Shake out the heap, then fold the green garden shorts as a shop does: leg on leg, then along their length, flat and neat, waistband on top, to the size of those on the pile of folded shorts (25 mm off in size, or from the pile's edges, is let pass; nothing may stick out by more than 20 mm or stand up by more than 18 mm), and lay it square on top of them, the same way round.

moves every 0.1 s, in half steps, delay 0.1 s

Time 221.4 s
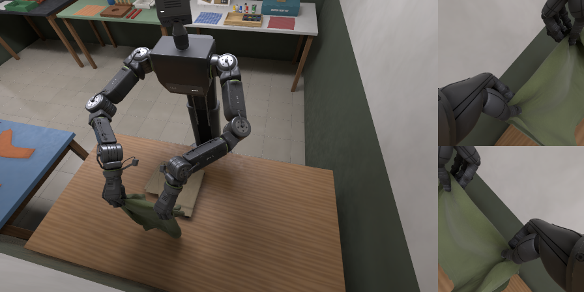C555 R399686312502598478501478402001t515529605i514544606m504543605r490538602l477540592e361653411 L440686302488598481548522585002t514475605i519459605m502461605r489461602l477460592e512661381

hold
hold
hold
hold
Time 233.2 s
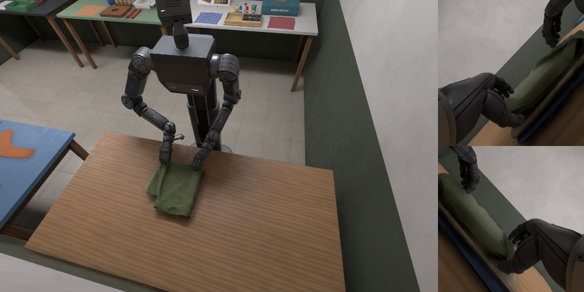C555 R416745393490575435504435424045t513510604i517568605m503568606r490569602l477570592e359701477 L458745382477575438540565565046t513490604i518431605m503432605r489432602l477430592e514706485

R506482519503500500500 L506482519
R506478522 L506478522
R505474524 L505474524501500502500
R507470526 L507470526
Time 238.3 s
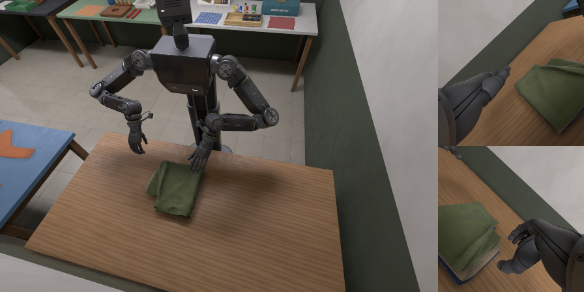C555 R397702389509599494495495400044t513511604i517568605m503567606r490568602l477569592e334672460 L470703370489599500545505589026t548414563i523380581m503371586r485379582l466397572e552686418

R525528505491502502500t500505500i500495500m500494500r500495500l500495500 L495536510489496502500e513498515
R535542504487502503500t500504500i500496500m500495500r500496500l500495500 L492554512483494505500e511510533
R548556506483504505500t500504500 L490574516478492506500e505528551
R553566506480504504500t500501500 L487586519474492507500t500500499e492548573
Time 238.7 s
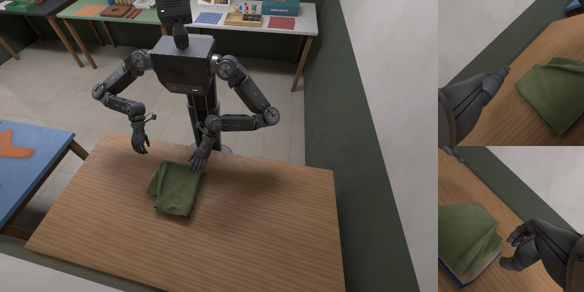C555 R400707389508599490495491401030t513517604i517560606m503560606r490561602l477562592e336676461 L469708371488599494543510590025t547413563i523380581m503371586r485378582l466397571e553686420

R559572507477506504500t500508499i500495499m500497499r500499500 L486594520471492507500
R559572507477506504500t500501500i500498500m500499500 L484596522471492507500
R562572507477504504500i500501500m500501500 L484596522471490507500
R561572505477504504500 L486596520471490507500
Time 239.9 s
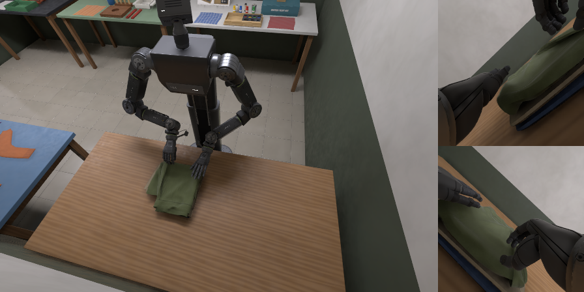C555 R426739390499590457490457410025t513520604i517558605m503558605r490559602l477561592e364704467 L462751378483585451527552581025t547413563i523380581m503371586r485378582l466397571e537706458

Lt498499500
Lt497499500
Lt495498500
Lt499500500
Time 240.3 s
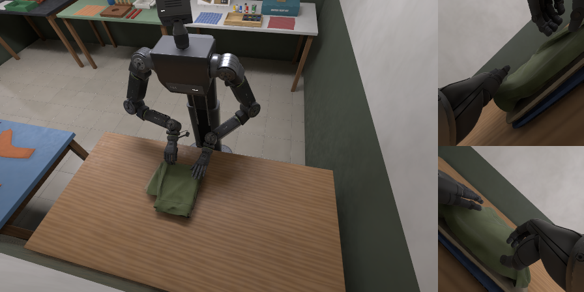C555 R427740390499590456490456411025t513520604i517558605m503558605r490559602l477561592e364704467 L462752378483585450527553580024t545412563i523380581m503371586r485378582l466397571e536706458

Lt502501500
hold
L500502503
L500506503502500499500
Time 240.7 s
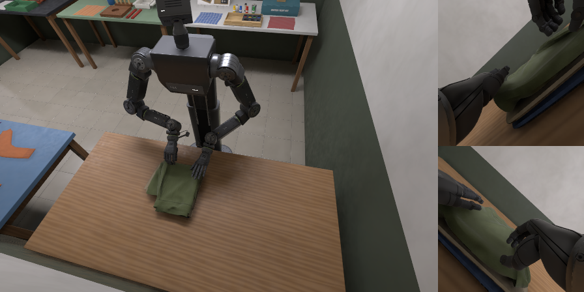C555 R427740390499590456490456411025t513520604i517558605m503558605r490559602l477561592e364704467 L462752378483585450527553580025t547413563i523380581m503371586r485378582l466397571e536706458

L501510502
L501512502504500499500
L503512500504500499500
L503512500504500499500
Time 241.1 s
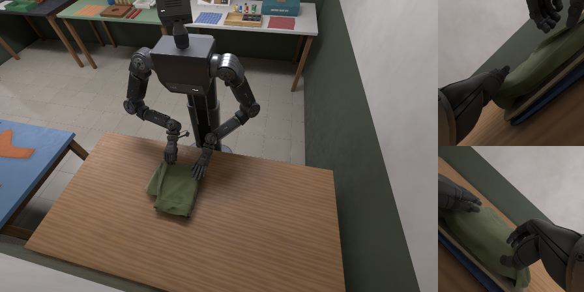C555 R427740390499590456490456411025t513520604i517558605m503558605r490559602l477561592e364704467 L462754378483586451527552581025t547413563i523380581m503371586r485378582l466397571e536707458

L503512500
L503512500
L503512500
L503512500
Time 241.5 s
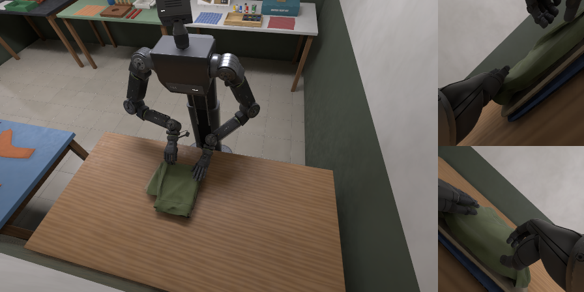C555 R427740390499590456490456411025t513520604i517558605m503558605r490559602l477561592e364704467 L462756378484586452528550582025t547413563i523380581m503371586r485378582l466397571e535707458

L504514502
L504514502502500499500
L504514502
L506512500
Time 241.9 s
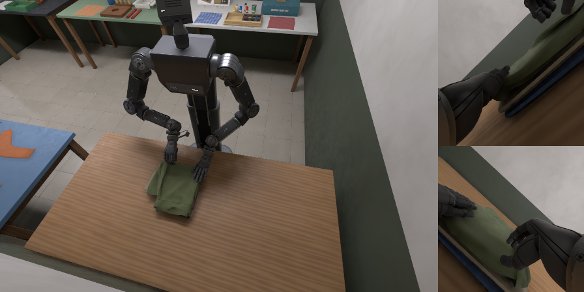C555 R427740390499590456490456411025t513520604i517558605m503558605r490559602l477561592e364704467 L463759378484587453528550582025t547413563i523380581m503371586r485378582l466397571e535707458

L506512500
L506510500
L504508502
hold
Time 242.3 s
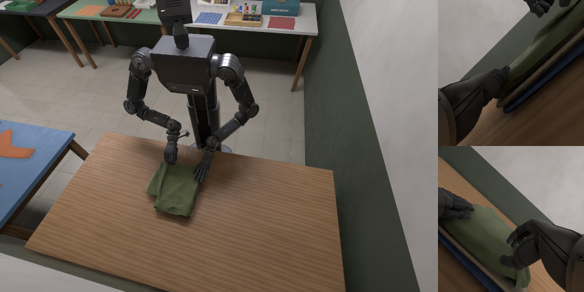C555 R427740390499590456490456411025t513520604i517558605m503558605r490559602l477561592e364704467 L464761377484587453528550582025t547413563i523380581m503371586r485378582l466397571e535707458

L501502502
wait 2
Lm501501500
L501504502
L501506502
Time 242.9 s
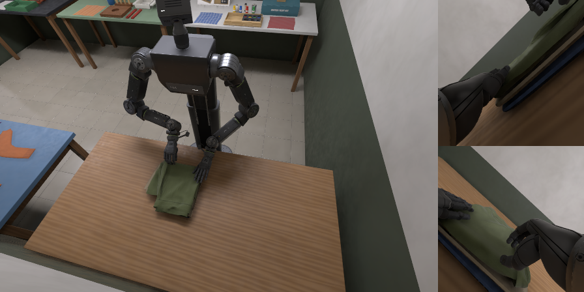C555 R427740390499590456490456411025t513520604i517558605m503558605r490559602l477561592e364704467 L464761377484587453528550582025t547413563i523380581m504371586r485378582l466397571e534707458

L500506500t499499500
L500506500m499501501
hold
L501506502
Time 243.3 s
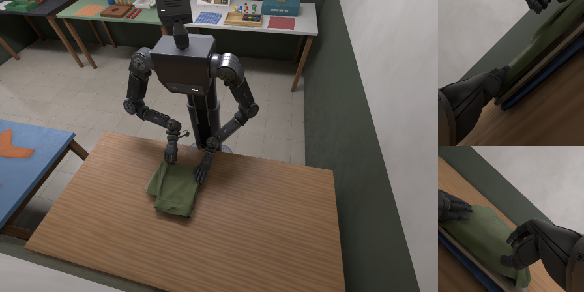C555 R427740390499590456490456411025t513520604i517558605m503558605r490559602l477561592e364704467 L464762377484587453528550582024t547412562i523380581m504371585r485378582l466397571e534708458

hold
L501506502
L500506500t500500501
L500506500
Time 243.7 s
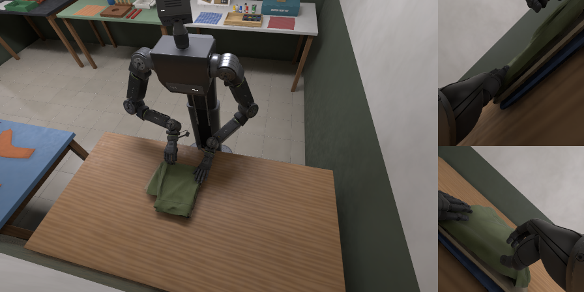C555 R427740390499590456490456411025t513520604i517558605m503558605r490559602l477561592e364704467 L464763377484587453528550582024t546412562i523380581m504371585r485378582l466397571e533708458

L500506500t501501501m500501502
L501506502t499500501
Lt500500501
Lt501501501
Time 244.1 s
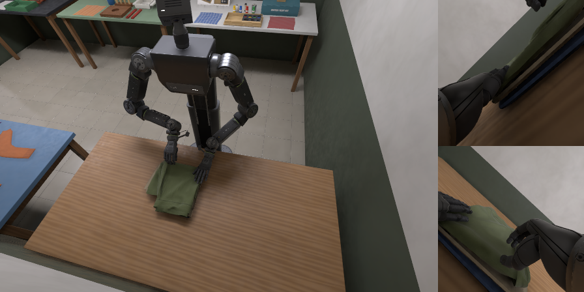C555 R427740390499590456490456411025t513520604i517558605m503558605r490559602l477561592e364704467 L464763377484587453528550582025t547412562i523380581m504371585r485378582l466397571e533708458

L500506500
Lt501501501
Li500500501
hold
R500502500
R499506498 L500508500t501501502m500502502
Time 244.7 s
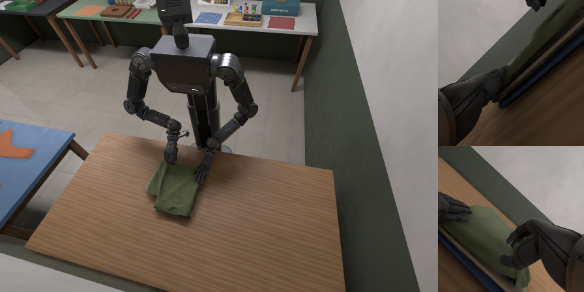C555 R427740390499590456490456411025t513520604i517558605m503558605r490559602l477561592e364704467 L464763377484587453528550582025t546412562i523379581m504371585r485378582l466397571e533708458

R500512497
R500520494
R501526492501502502500 L502510499t500501502
R499530493 Lt501502502
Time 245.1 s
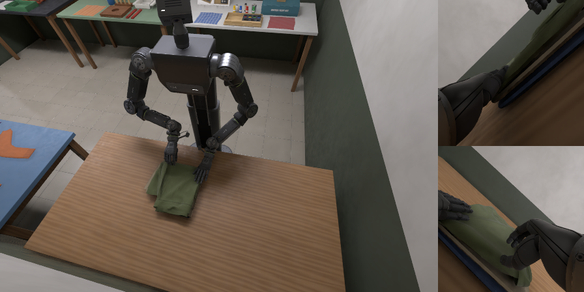C555 R427742389499590456490456411025t513520604i517558605m503558605r490559602l477561592e365704467 L464764377483587453527550582024t546412562i523379581m504371585r485378582l466397571e533708459

R495530494
R489526496 Li499501500
R480522499 Lt502502502m500502503
R470514502
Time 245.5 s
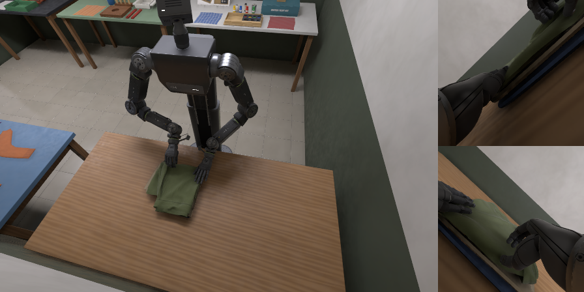C555 R426747388498590456489456411025t513521604i517558605m503558605r490559602l477561592e365705468 L464764377483587453527550582024t546412562i522380581m504371585r485378582l466397571e533708458

R466508506 L501508502t503502502
R461502507t498499501 Li500500501
R463500509e468482509 Lt502502502i500501501
R463500509e467480508 Li500500501
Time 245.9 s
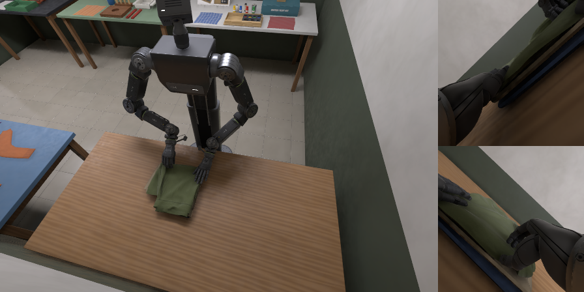C555 R421748389498590456489456411025t513520604i517558605m503558605r490559602l477561592e362703469 L464764377483587453527550582025t547413562i522380581m504371586r485378582l466397571e533708459

R463500509t499500500 L502510499
R463500509 Li501500500
R461502510
R463502509
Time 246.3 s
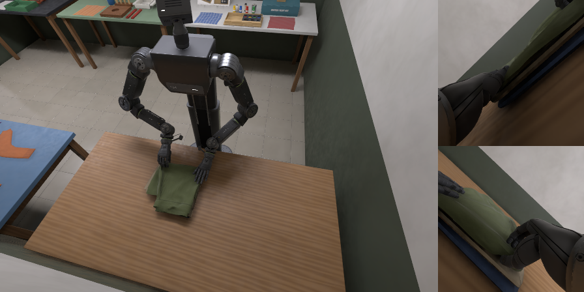C555 R414748391498590456489456411026t512520605i517558605m503558605r490559602l477561592e355699472 L464764377483587453527550582025t547413562i522379581m504371586r485378582l466397571e533708458

R463502509
R461500510
R461500510 Lt501502503i500501501m499503502
R461502510t501501500
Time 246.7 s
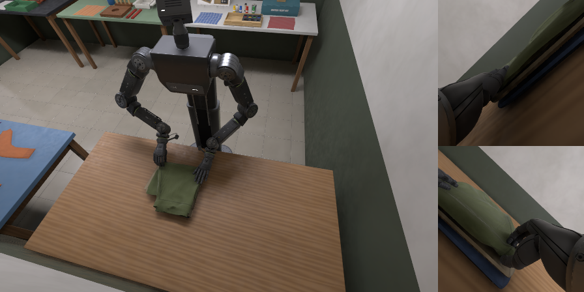C555 R407749393498590456489456411026t512520605i517558605m503559605r490559602l477561592e351695474 L464764377483587453527550582025t547413562i523379581m504371586r485378582l466397571e533708458

R461502507
R464502508
R465502509
R467500508e477476507
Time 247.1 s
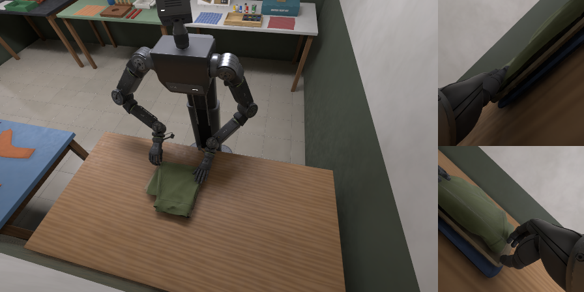C555 R401749394498590456489456411025t513521605i517559605m503558605r490559602l477561592e347692477 L464764377483587453527550582024t547413563i522380581m503372586r485378582l466397571e533708458

R467496508e476474505 Lt501502502
R467492505
R469486504
R467478502
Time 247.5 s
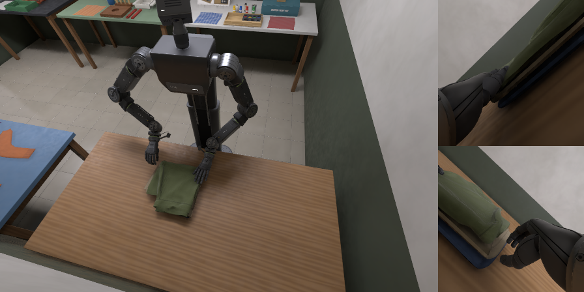C555 R395748396498590456489456411025t513521605i517559605m503558605r490559602l477561592e343688478 L464764377483587453527550582024t546413563i522380581m504372586r485378582l466397571e533708458

R472470501 Lt502502502m500501502
R479466500502500499500 Li500500501
R486466499 Lm500501502
R492466497504498499500 Lt502502502
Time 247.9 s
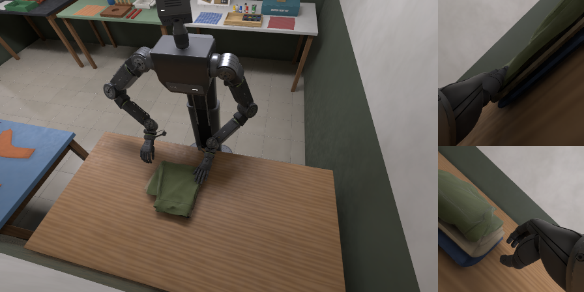C555 R390743396498590457489457410025t513521605i517559605m503558605r490559602l477561592e339683479 L464764377483587453527550582025t546413562i522379581m504371586r485378582l466397571e533708458

R496466495507498499500
R496464495508498501500
R499464496508498501500
R500462497508496501500 Li501500500
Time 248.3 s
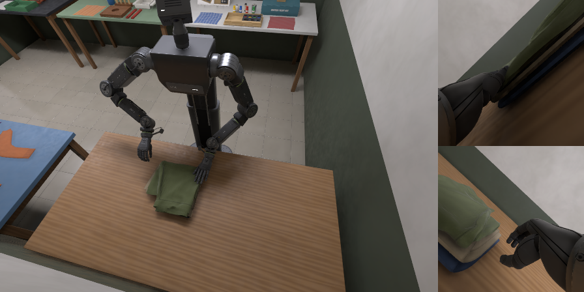C555 R389738395499592460490460409025t513521605i517559605m503558605r490559602l477561592e336679478 L464764377483587453527550582025t546413562i522379581m504371586r485378582l466397571e533708458

R499462496507496499500
R500462497507498499500
R499468498506498498500 Li500500499
R502476499504498499500 Lt503502502i500500499
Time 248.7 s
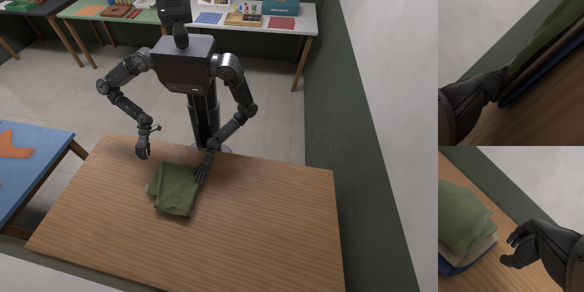C555 R389731395500593464491464407025t513521605i517559605m503558605r490559602l477561592e334675477 L464764377483587453527550582025t546413562i523379581m504371586r485378582l466397571e533708458

R500486500 Li500500499
R502492499 Li500500499
Li500500498m499502502
Lt501502502i500500498
